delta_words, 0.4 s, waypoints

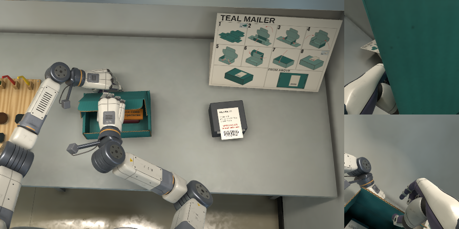R -194 1137 447, -2 83 56, -3 -56 83, 25, tips 15 17 124, 15 71 126, 6 43 74, -10 40 66, -21 39 60. L -216 1325 574, 34 94 9, -94 34 0, 32, tips 15 -15 125, 15 -80 125, 7 -43 74, -10 -40 66, -22 -39 59. Base. Camera 2201, 0 94 34, 100 0 0

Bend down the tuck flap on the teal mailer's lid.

R right 1 down 7 near 16 tipaway 22 tipleft 1 close 13t500510500i499495500m500501500r499500500l500500499 L left 1 ccw 2 open 1t500500500i501500500m500500500r500500500l500499499
